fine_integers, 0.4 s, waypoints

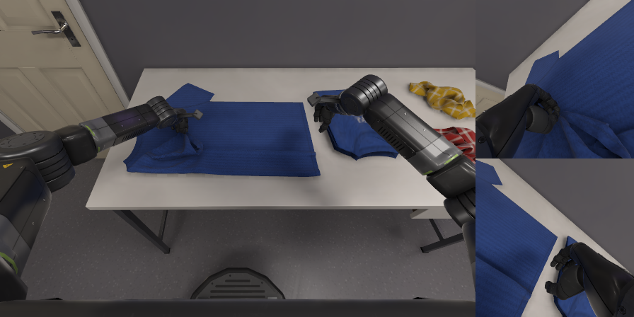R 572 -270 953, 0 0 -100, 100 0 0, 31, tips 14 24 125, 21 70 126, 4 70 126, -12 71 122, -28 73 109. L 635 204 844, 0 0 -100, -100 -1 0, 0, tips 15 -49 120, 20 -59 125, 4 -58 124, -12 -55 122, -28 -57 109. Base. Head 0 54. Camera 66 -1 1469, 58 0 -82, 0 -100 0
57212,-26972,95334,-22198,-22200,-1,3122,1436,2385,12478,2091,6997,12562,421,7017,12555,-1246,7093,12163,-2782,7257,10919,63507,20430,84419,22294,-22098,-52,0,1523,-4892,11956,2029,-5902,12503,400,-5819,12410,-1222,-5492,12195,-2752,-5673,10919,0,0,0,-13,9501

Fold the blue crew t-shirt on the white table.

57221,-26977,95326,-22203,-22206,-9,3094,1453,2389,12480,2088,7002,12560,424,7023,12552,-1243,7098,12160,-2779,7205,10921,64352,20837,86139,22296,-22099,-51,0,1908,-6693,10997,1999,-4096,11854,433,-5071,12137,-1221,-5255,12195,-2755,-5435,10919,15,13,-1,-15,9501
